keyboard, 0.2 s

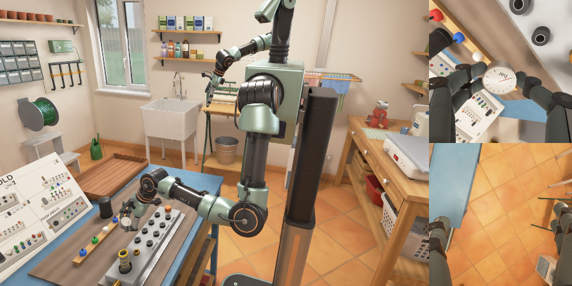R -26 301 1353, -34 90 27, -2 -30 95, 126, tips 0 -75 146, 12 74 147, -12 74 147. L -302 623 709, -52 84 12, 41 38 -83, 34, tips 0 26 145, 12 -24 146, -12 -26 146. Base. Camera 745, 1 39 92, 100 -3 0

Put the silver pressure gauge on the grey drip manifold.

R> s1 L> s1 x15 B -1 8 2.1
